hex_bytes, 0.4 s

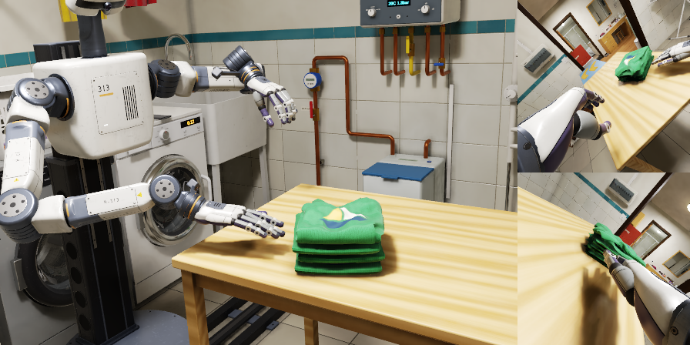R -59 511 1139, 40 91 -9, 89 -41 -20, 19, tips 55 104 74, 24 139 103, 4 138 118, -14 130 111, -36 115 93. L 19 301 1504, 17 97 -20, -63 26 73, 45, tips 15 -40 124, 21 -100 126, 4 -100 125, -13 -100 122, -28 -100 105. Base. Camera 1314, -2 28 96, 100 7 0

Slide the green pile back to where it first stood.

800800800800800800DA78008008007F07A184D8017F181180775383E800800800800800800800800800872800800800800800800800800800800800800800800800800800800
